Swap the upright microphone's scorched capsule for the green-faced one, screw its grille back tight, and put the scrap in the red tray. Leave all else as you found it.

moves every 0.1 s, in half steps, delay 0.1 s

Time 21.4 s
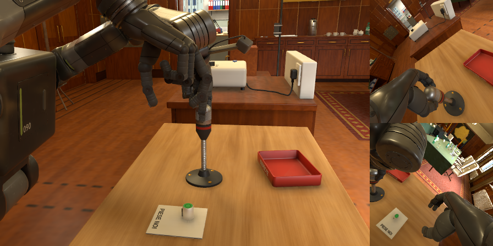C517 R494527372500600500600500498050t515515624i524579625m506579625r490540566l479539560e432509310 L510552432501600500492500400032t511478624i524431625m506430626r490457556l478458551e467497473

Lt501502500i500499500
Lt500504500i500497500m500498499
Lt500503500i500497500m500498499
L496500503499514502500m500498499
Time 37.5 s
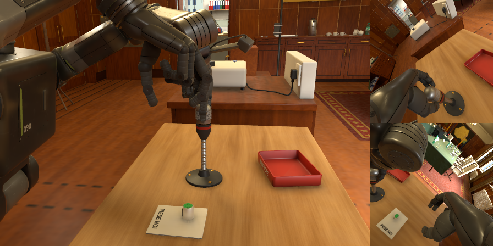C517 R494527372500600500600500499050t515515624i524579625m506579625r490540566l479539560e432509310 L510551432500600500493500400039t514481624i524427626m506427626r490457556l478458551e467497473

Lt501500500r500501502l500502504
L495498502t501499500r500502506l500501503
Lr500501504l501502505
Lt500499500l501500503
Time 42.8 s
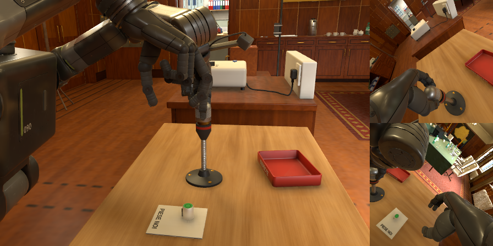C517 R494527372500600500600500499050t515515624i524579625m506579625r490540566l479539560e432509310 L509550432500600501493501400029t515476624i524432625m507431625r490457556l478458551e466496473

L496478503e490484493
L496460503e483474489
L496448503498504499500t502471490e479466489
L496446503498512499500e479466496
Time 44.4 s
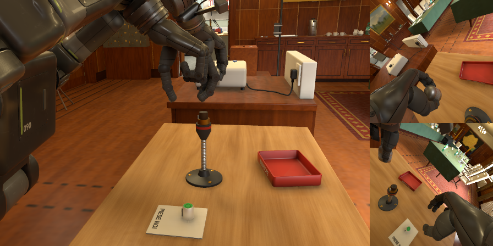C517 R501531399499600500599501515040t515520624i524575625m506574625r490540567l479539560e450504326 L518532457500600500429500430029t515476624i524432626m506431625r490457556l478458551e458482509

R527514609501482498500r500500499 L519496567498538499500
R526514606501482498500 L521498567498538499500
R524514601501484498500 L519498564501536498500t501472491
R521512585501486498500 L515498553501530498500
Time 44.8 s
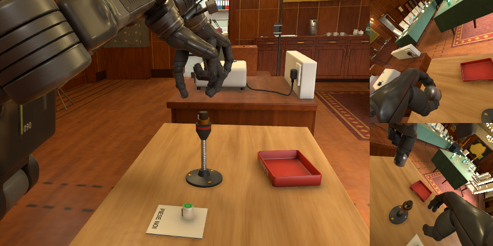C517 R507535420500600500596500527040t515519624i524575625m506574625r490540566l479539560e461504341 L523532470500600500413500451029t515476624i524432626m506431625r490457556l478458551e454487525

R515508562500490500500 L512496538500522500500
R507504538500494500500 L507498522500514500500
hold
L497498501
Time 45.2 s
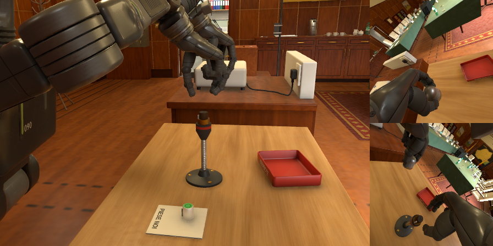C517 R510537432500600500594500533040t515519624i524575625m506574625r490540566l479539560e465504349 L525532477500600500407500464029t514476624i524432625m506431625r490457556l478458551e452490531

R497498496 Lt503472491i498514496m500514495
hold
hold
hold
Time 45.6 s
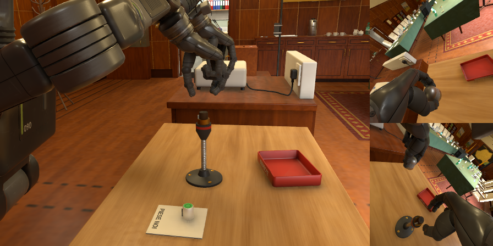C517 R510537432500600500594500533040t515519624i524575625m506574625r490540566l479539560e465504349 L525532477500600500407500464029t514476624i524432625m507431626r490457556l478458551e452490531

L499496497
L500496496
L498498495500502500500
hold
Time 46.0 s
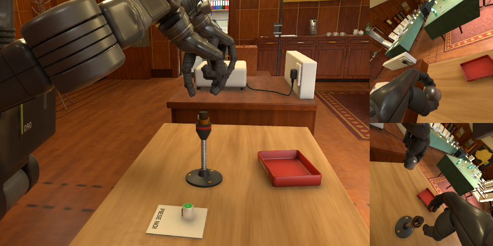C517 R510537432500600500594500533040t515519624i524575625m506574625r490540566l479539560e465504349 L525532477500600500407500464029t514476624i524432625m507431626r490457556l478458551e452490531

hold
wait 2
Lt504473491i498513496
hold
hold
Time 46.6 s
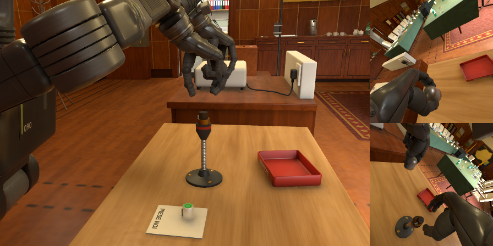C517 R510537432500600500594500533040t515519624i524575625m506574625r490540566l479539560e465504349 L525532477500600500406500465029t515476624i524432625m507431626r490457556l478458551e452490531

R498514499e498502495 Lt504471490i498515495
R498532499t500505500i500497500m500498500l500500499 Lt503470489m499515494
R496546498t500501500i500498500m500499500
R496552498t500502500 Lt503469489i497516496m499516494
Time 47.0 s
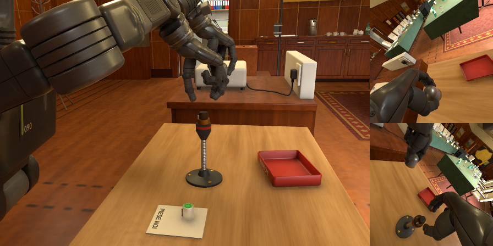C517 R510542432500600500594500533036t515522624i524573625m506573625r490540566l479539559e465506348 L525532477500600500406500465029t515476624i524432625m506431626r490457556l478458551e452490531

R496546498t500507499i499496499m500496499r500501498l500500499 L498496499t504468488i497517495
R498536499t499500500i500499500m500500501r500501500l500500501 Lt504467488m499517493
R498518499t500504500i500497500m500498500r500500499l500500499
Rt500497501i500501501m500500501r500500501l500500501 Lt503468489m500516494
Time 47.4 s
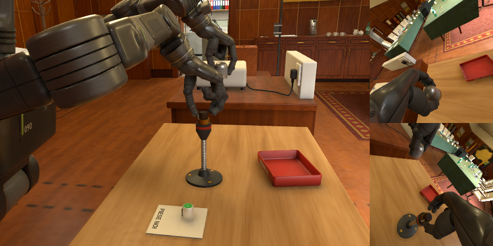C517 R510550432500600500594500533032t515524624i524570625m506572625r490541565l479539559e466509347 L525532477500600500406500465029t515476624i524432625m505431625r490457556l478458551e452490531

Ri500501500
Rt500501500i500497500m500498500r500500501
R498498499t500505500i500494500m500495500 Lt503470489i498516495m500515494
Rm500495500
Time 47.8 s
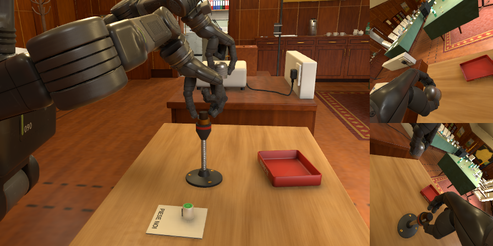C517 R510550432500600500594500533028t515526624i524568626m506569625r490540566l478539560e466509347 L525532477500600500406500465029t515476624i524432625m506431626r490457556l478458551e452490531

Rt500504500i500495500m500495500
Rt500504500i500494500m500495500
Rt500504500i500494500m500495500
Rt500501500i500496500m500495500
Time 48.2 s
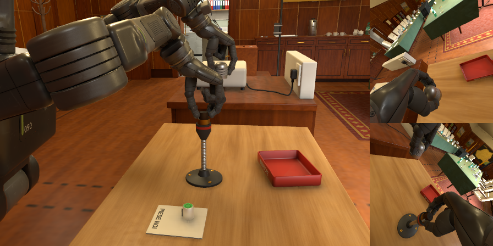C517 R510550432500600500594500533018t515530625i524562626m506562626r490540566l478539560e466509347 L525532477500600500406500465029t515476624i524432625m507431625r490457556l478458551e452490531

Rt500499500i500500499m500495500
Rt500504499i500496499m500499499
Rt501511497i499494498m500498498r500500499l501500498
Rt501513497i499493499m500497498r500500497
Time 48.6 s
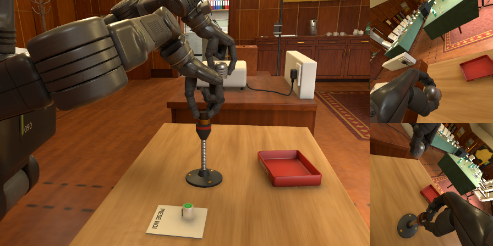C517 R510550432500600500594500533016t515530624i524560626m506561625r490540566l479539559e466509347 L525532477500600500406500465029t515476624i524432625m507431625r490457556l478458551e452490531

Ri499494498l501500497
Rm500496498r500500497
Ri498493498r500500497l501500497
Rr500500497
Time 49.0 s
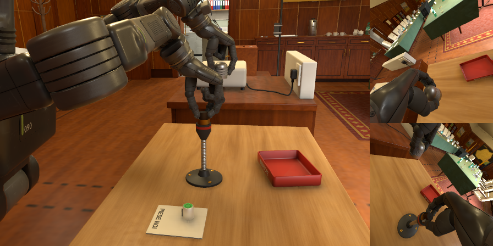C517 R510550432500600500594500533015t515531624i524560626m506561625r490540562l479539556e466509347 L525532477500600500406500465029t515476624i524432625m507431625r490457556l478458551e452490531

hold
Rr500500497l500500498
hold
hold
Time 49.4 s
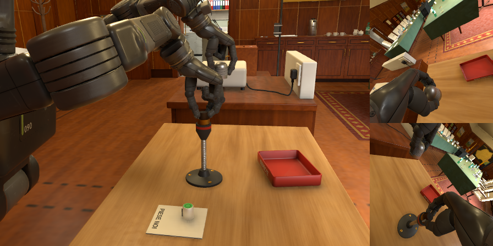C517 R510550432500600500594500533015t515531624i524560626m506561625r491540559l479539553e466509347 L525532477500600500406500465029t515476624i524432625m507431625r490457556l478458551e452490531

R498484499r499501498l500501498
R498468499
R496448498
R496438498t502511497r500502499l500501499
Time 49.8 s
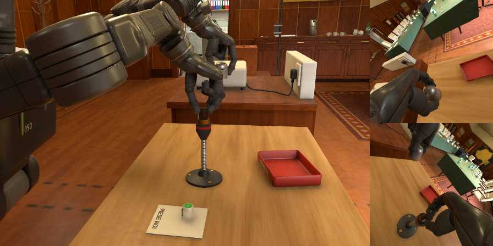C517 R510545432500600500594500533015t515531624i524560626m506560625r490541557l479540552e465507348 L525532477500600500406500465029t515476624i524432625m507431625r490457556l478458551e452490531

R498438499
R497450501
R498470499
hold
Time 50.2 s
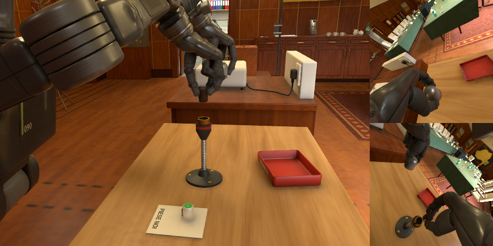C517 R510535432500600500594500533015t515531624i524561626m506560625r490542556l478541551e464503349 L525532477500600500406500465029t515476624i524432625m507431625r490457556l478458551e452490531

hold
hold
R513498500
R533498502501502498500
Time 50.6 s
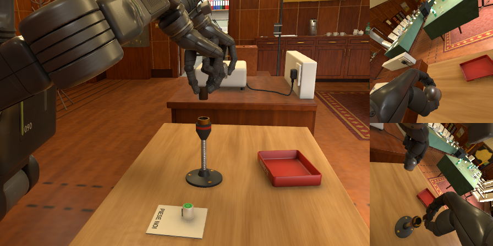C517 R511535432500600500594500533015t515531624i524561626m506560625r490542556l478541551e464503349 L525532477500600500406500465029t515476624i524432625m507431625r490457556l478458551e452490531

R559504504500504500500
R579512505500506500500
R589526506500508500500
R590538504501508498500t502513496i499492497l500501500
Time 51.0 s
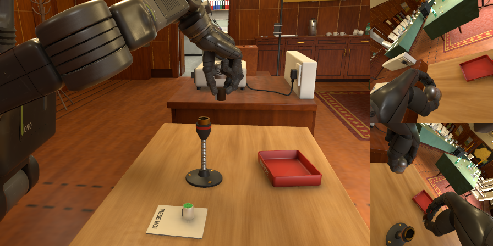C517 R525538433499600500596501529015t515531624i524561626m506560625r490542556l478541551e468506356 L525532477500600500406500465029t515476624i524432625m507431625r490457556l478458551e452490531

R584554503501508498500t502514496i499491497m500495499
R576566501501508498500t502515496
R571576503501508498500m499494498
R568578504501508498500
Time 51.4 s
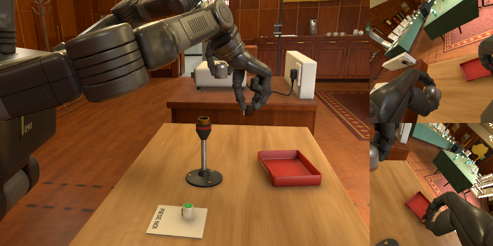C517 R542551434499600500597500524014t515531624i525560626m506560626r490543556l478542551e472513364 L525532477500600500406500465029t515476624i524432625m507431625r490457556l478458551e452490531

R566580503499508497500
R566578503499508497500
R562576503501508498500
R555568502501506498500
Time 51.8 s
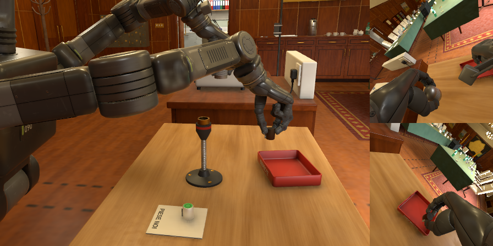C517 R555567435500600500598500519014t515531624i525560626m506560625r490543556l478542551e475522374 L525532477500600500406500465029t515476624i524432625m507431625r490457556l478458551e452490531

R543552500501504498500
R529532501499504497500
R513514500
hold
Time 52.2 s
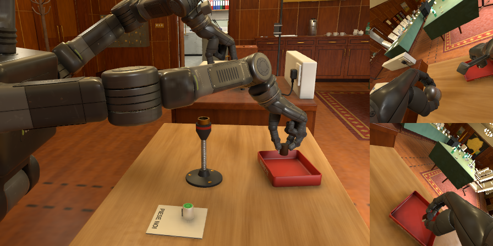C517 R562575436500600500599500516014t515531624i525560626m506560625r490543556l478542551e475528383 L525532477500600500406500465029t515476624i524432625m507431625r490457556l478458551e452490531

hold
hold
hold
R496510498
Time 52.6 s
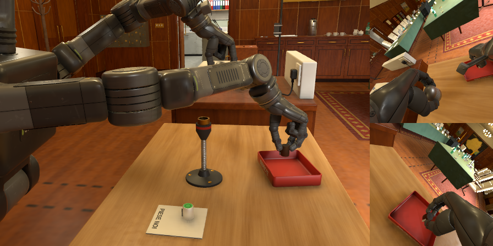C517 R562575436501600500599499516014t515531624i525560626m506560625r490543556l478542551e475528383 L525532477500600500406500465029t515476624i524432625m507431625r490457556l478458551e452490531

R496524498
R496536498
R498540499
R498536499
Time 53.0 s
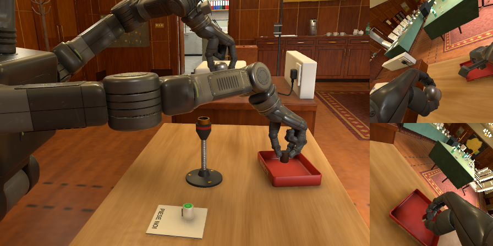C517 R562582436501600500599499516014t515531624i525560626m506560625r490543556l478542551e475531383 L525532477500600500406500465029t515476624i524432625m507431625r490457556l478458551e452490531

R496528498
R497518496
R497516496t502511497i498493498m500496499
R496510498t501504499i499497499m500499499
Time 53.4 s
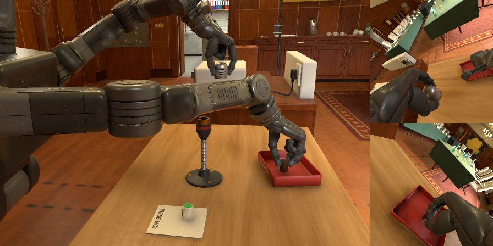C517 R562587436501600500599499516014t515531624i524561626m506560625r490543556l478542551e475534383 L525532477500600500406500465029t515476624i524432625m507431625r490457556l478458551e452490531

Rt500499500i500501500m500501500
R496500498t500499500
Rt500498500i500502500m500502500
Rt500498500i500502500m500503500
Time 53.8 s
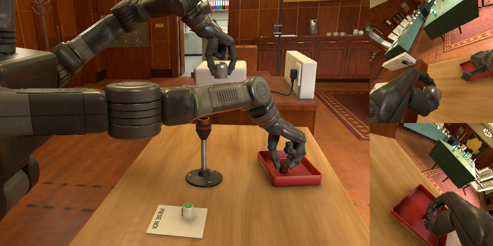C517 R562588436501600500599499516018t515529625i525562626m506562625r490543556l478542551e475534383 L525532477500600500406500465029t515476624i524432625m507431625r490457556l478458551e452490531

Rt500495500i500507500m500506500r500499501l500499501
Rt500490500i500511499m500510500r500497503
Rt500493500i499509499r500498506l501498505
Rl501499503
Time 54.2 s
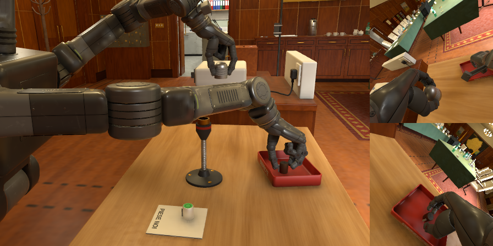C517 R562588436501600500599499516036t515521625i524572625m506571625r490540559l478540553e475534383 L525532477500600500406500465029t515476624i524432625m507431625r490457556l478458551e452490531

Ri500501500m501502500r500500503l501499505
Rr500500502l500499504
R496496498r500500502l500499504
Rr500500502
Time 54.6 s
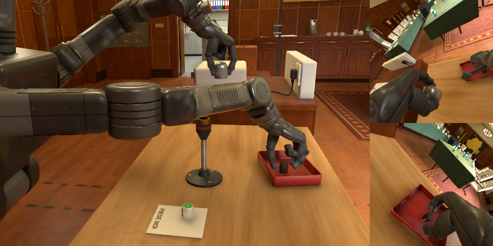C517 R562588436501600500599499516039t515520625i524574625m507573625r490540564l478539559e475534383 L525532477500600500406500465029t515476624i524432625m507431625r490457556l478458551e452490531

Rr500500502
R497496496r500500502
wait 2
R496480498
R496460498
